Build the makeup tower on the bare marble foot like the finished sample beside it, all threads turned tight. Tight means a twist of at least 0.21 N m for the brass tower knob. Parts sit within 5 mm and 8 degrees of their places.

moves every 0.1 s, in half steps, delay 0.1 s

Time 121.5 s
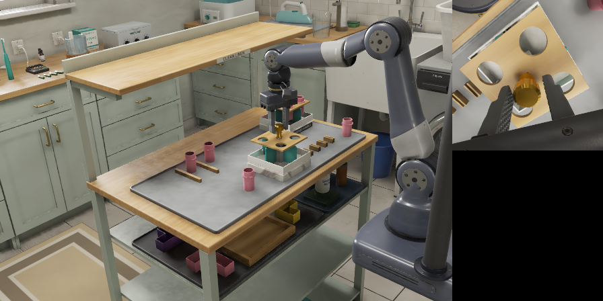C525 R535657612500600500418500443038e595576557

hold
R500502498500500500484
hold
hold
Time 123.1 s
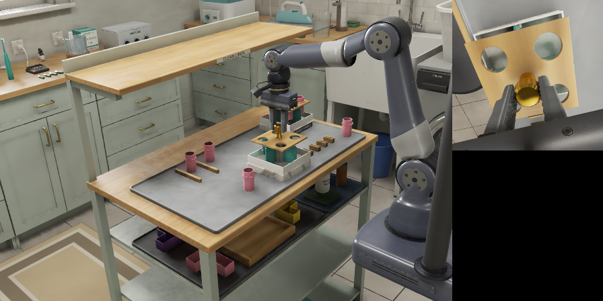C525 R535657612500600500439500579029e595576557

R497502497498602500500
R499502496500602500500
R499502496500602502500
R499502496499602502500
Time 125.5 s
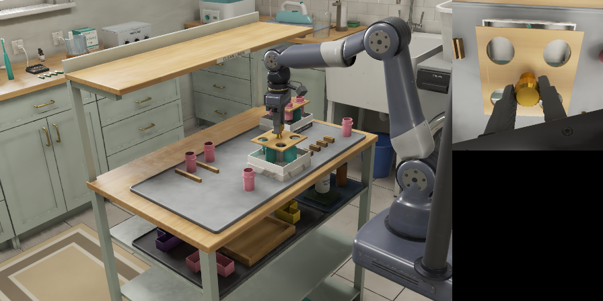C525 R536657612501600500458500409029e595576557

R497502495500482500510
R497502495500458500509
R497502497498430500500
R498502499498406500500
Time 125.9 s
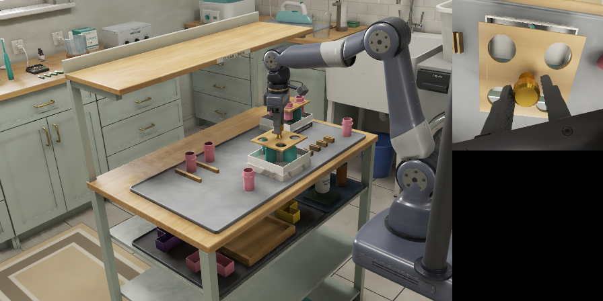C525 R535657612501600500477500403038e594576557

R500502498500394500500
R500502498500392500500
R500500498500394500500
R498502499500394500500
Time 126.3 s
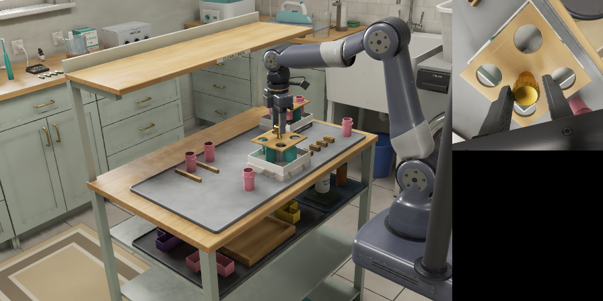C525 R535657612501600499553499415038e594576557

R500502498500394500500
R500502498500394500500
R500502498500392500500
R498502499500394500500
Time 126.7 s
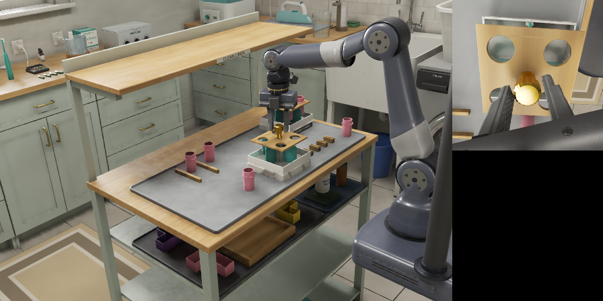C525 R536657612501600500598499479038e594576557

R498502499500392500500
R499500496500392500500
R499502496500394500500
R500502498500392500500
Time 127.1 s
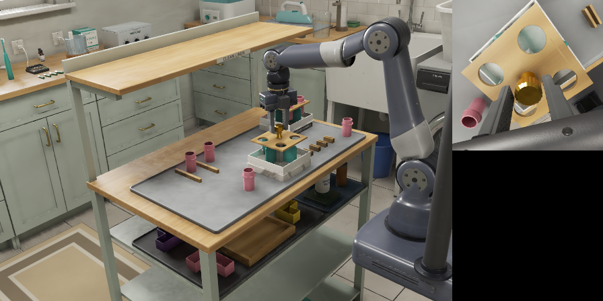C525 R536657612501600500583499556038e595576557

R498502499500394500500
R498500499502392500500
R500502498502394500500
R500502498500394500500
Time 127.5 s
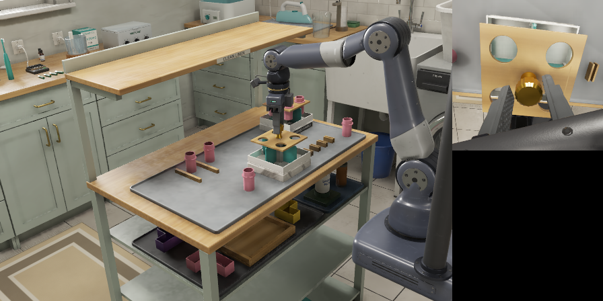C525 R535657612501600501517499599038e595576557

R500502498500392500500
R497500497500392500500
R497500497500394500500
R498502499500394500500
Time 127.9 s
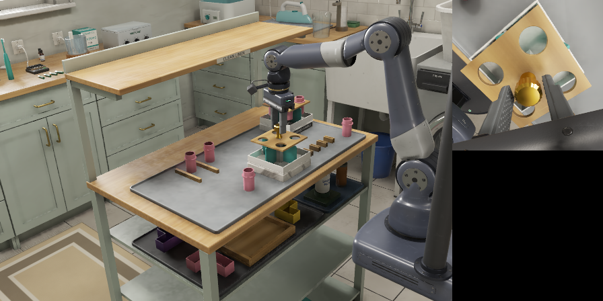C525 R535657612500600500441500580038e595576557

R500502498502392500500
R500502498502392500500
R500502498500394500500
R500502498500396500500
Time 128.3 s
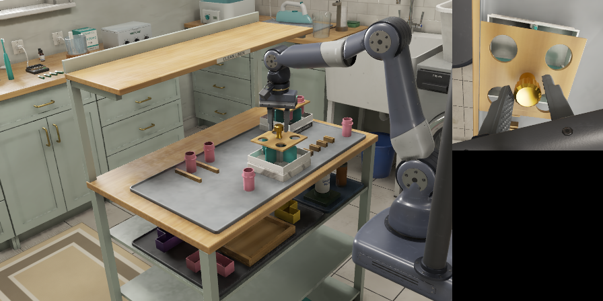C525 R535657612500600500401500512038e595576557

R499502496500396500500
R497500497500400500500
R498502499500438500500
R500502498500478500500
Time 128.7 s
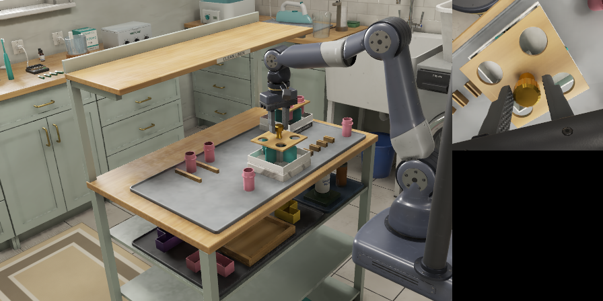C525 R535657612500600500418500442038e595576557

hold
R500502498500500500485
R498502499
hold
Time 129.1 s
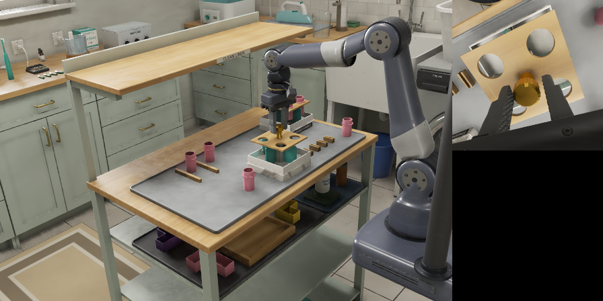C525 R536657612500600500421500439030e595576557

hold
R497502497500508500500
R497502497500544500492
R497502497500582500500
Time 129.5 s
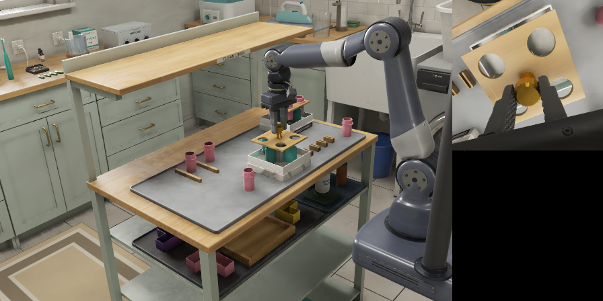C525 R536657612500600500417500444029e595576557

R497502497500600500500
R497502497500604500500
R497502497500604500500
R497502497500604500500
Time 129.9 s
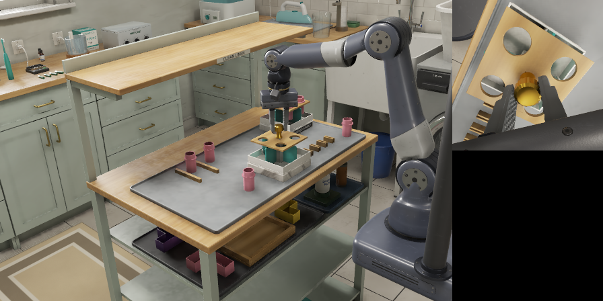C525 R536657612500600500401500514029e595576557

R497502497500604500500
R497502497500602500500
R497502497500604500500
R497502497500604500500
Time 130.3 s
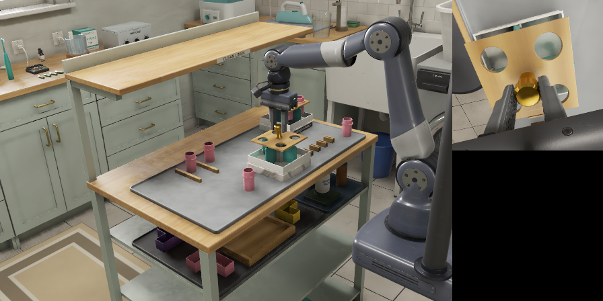C525 R535657612500600501439500579029e595576557

R499502496500602500500
R499502496500604500500
R499502496498602500500
R499502496498602500500
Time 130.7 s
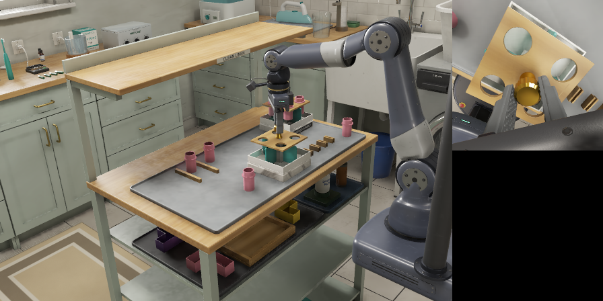C525 R535657612501600501512499599029e595576557

R499502496500602500500
R499502494500602500500
R499502494498604500500
R499502494498604500500
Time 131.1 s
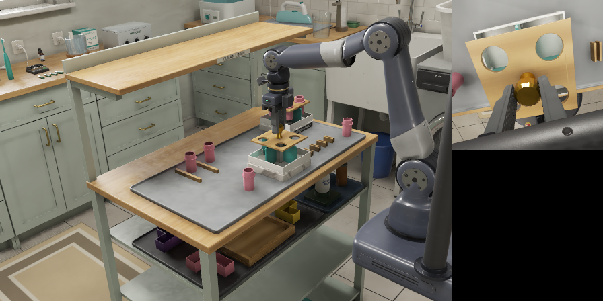C525 R536657612501600501578499563029e594576557

R499502494498602500500
R499502494499602502500
R497502495500602502500
R497502495498602500500
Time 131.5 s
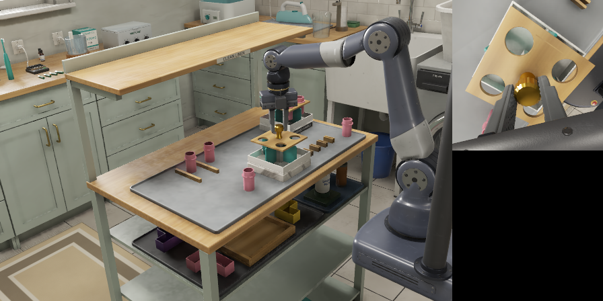C525 R536657612501600500600499490029e594576557

R497502495499602502500
R497502495500602502500
R497502495498602500500
R497502495499602502500
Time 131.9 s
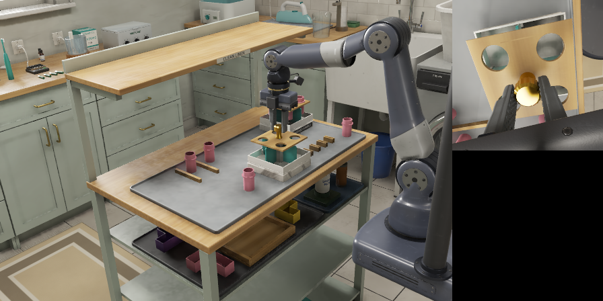C525 R536657612501600500565499424029e595576557

R497502495500604502500
R497502495500602500500
R497502495500602500500
R497502495500594500500
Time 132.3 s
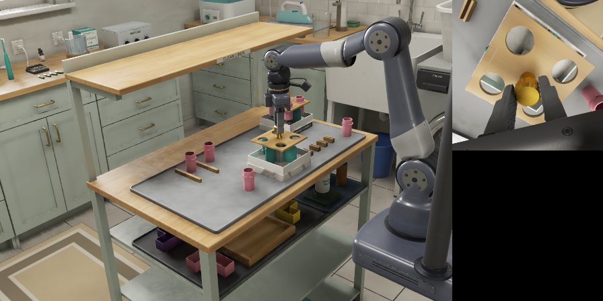C525 R536657612500600500493500400029e595576557

R497502495500560500500
hold
hold
hold
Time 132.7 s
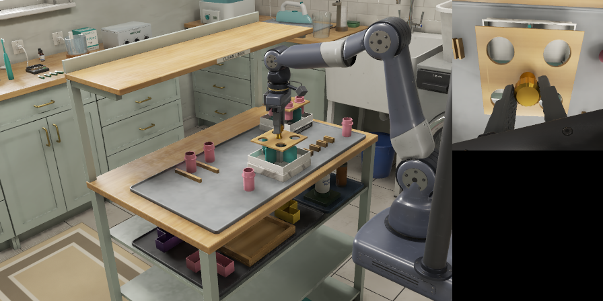C525 R536657612500600500458500409029e595576557

R499500496500500500500
hold
hold
hold
R499500496500500500500
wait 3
R497500497500480500510
R497502497500458500509
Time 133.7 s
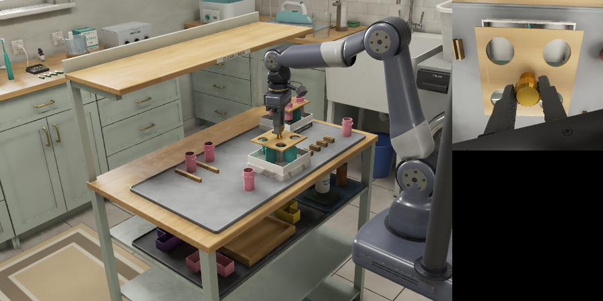C525 R536657612500600500459500409029e595576557

R497502497500430500500
R497502497500404500500
R497502497500394500500
R497502497500390500500
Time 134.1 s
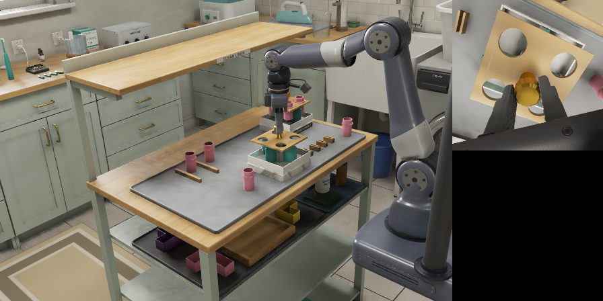C525 R536657612500600500515500401037e595576557

R500500498500394500500
R500500498500394500500
R500502498500394500500
R498502499500394500500
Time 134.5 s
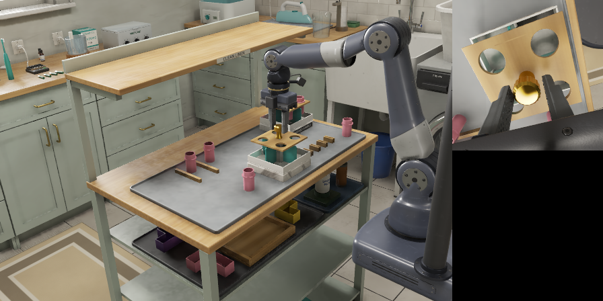C525 R536657612500600500582499443038e595576557

R498502499500394500500
R500502498500392500500
R500502498500392500500
R500502498502394500500
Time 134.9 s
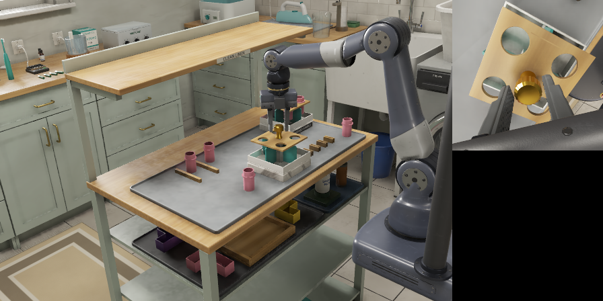C525 R536657612500600499598500519038e595576557

R499502496502392500500
R497502497500394500500
R498502499500392500500
R500502498502394500500
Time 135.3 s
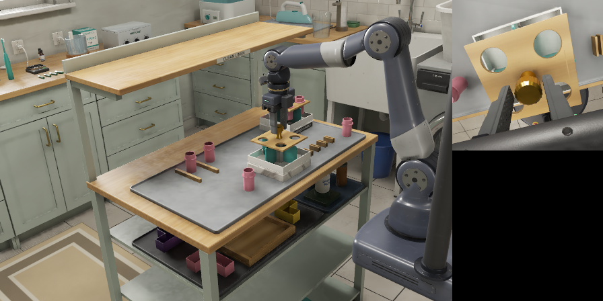C525 R535657612500600500554500584038e595576557

R500500498502394500500
R498500499500392500500
R498502499500392498500
R500502498502394500500
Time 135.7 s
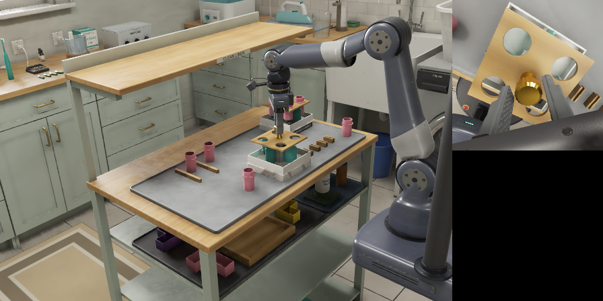C525 R535657612500600500477500597038e595576557

R499502496502394500500
R499502496500394500500
R498502499500392500500
R500502498500394500500
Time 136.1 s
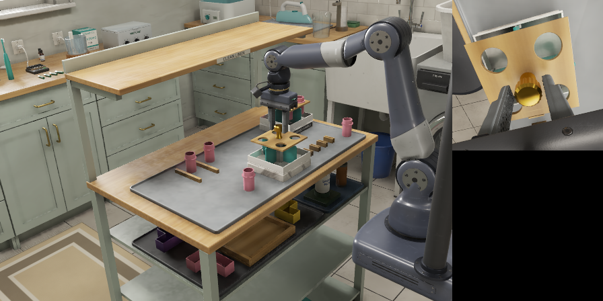C525 R535657612500600500414500550038e595576557

R500502498502394500500
R500502498502392500500
R499500496500396500500
R497500497500402500500
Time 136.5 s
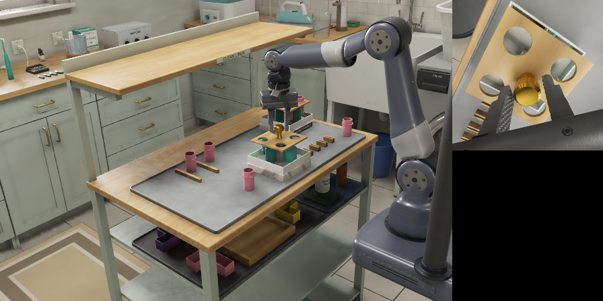C525 R536657612500600500404500473038e595576557

R498502499500436500500
hold
hold
R500502498500500500485
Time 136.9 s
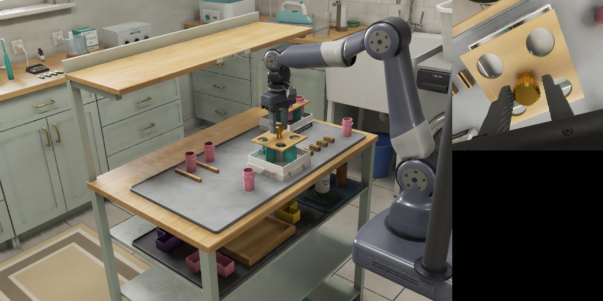C525 R535657612500600500421499439038e595576557

hold
hold
hold
R497500497500508500500
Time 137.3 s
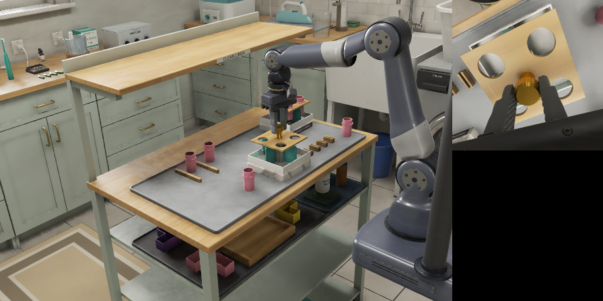C525 R536657612500600500421499439029e595576557

R497500497500544500492
R497502497500582500500
R497500497500598500500
R497500497500602500500
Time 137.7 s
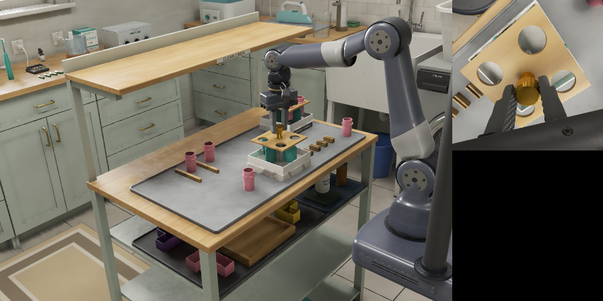C525 R536657612500600500403500475029e595576557

R497500497500606500500
R497500497500604500500
R497502497500602500500
R497502497500604500500
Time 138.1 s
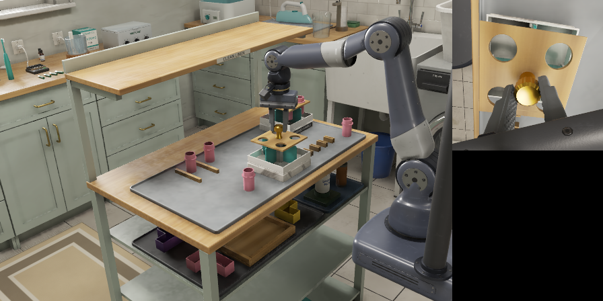C525 R536657612500600501413500550029e595576557

R497502497500604500500
R497502497498604500500
R497502497498606500500
R497500497500604500500
